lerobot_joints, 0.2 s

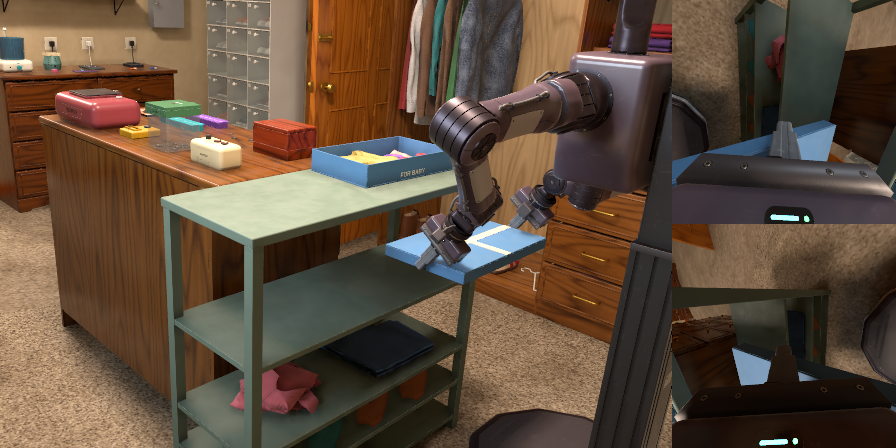R joints 4 41 -79 130 85 -65 -92, 331 -134 792, 58 -3 -81, -81 0 -58, 0. L joints 62 86 -127 137 18 -51 -12, 335 269 792, 59 3 -81, 81 -1 59, 0. Torso joints 702. Base. Camera -475 1421 1362, 65 -68 -33, -71 -70 5
{"right_j1.pos": 3.6, "right_j2.pos": 40.6, "right_j3.pos": -79.0, "right_j4.pos": 130.4, "right_j5.pos": 84.5, "right_j6.pos": -64.8, "right_j7.pos": -92.3, "right_grip.pos": 0, "left_j1.pos": 61.8, "left_j2.pos": 86.4, "left_j3.pos": -126.9, "left_j4.pos": 137.4, "left_j5.pos": 18.2, "left_j6.pos": -51.3, "left_j7.pos": -12.4, "left_grip.pos": 0, "t1.pos": 702.2, "forward.pos": 0.0, "left.pos": 0.0, "turn_left.pos": 0.0}

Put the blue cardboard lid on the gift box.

{"right_j1.pos": 3.3, "right_j2.pos": 40.5, "right_j3.pos": -79.0, "right_j4.pos": 129.7, "right_j5.pos": 82.3, "right_j6.pos": -64.4, "right_j7.pos": -89.8, "right_grip.pos": 0, "left_j1.pos": 61.5, "left_j2.pos": 84.8, "left_j3.pos": -127.5, "left_j4.pos": 136.9, "left_j5.pos": 19.7, "left_j6.pos": -51.2, "left_j7.pos": -12.4, "left_grip.pos": 0, "t1.pos": 728.0, "forward.pos": -0.1, "left.pos": 0.0, "turn_left.pos": 0.0}
